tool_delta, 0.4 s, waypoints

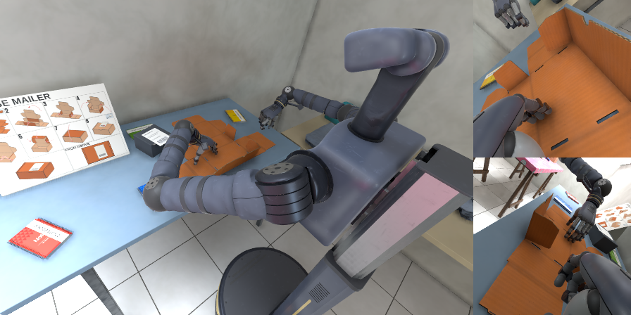R 250 641 983, -13 99 -11, -73 -17 -66, 22, tips 16 21 106, 17 73 107, 6 44 74, -10 40 66, -22 39 60. L -41 688 767, 1 100 3, -69 3 -72, 96, tips 15 12 122, 21 -106 124, 4 -107 125, -13 -107 122, -28 -104 102. Base. Camera 703, 10 65 75, 99 -15 0

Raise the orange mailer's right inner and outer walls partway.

R507478543500502500500t501501500i500499500m500500500r500500500l500500500 L502503520497502501492t497496500i500500501m500502502 B500500500
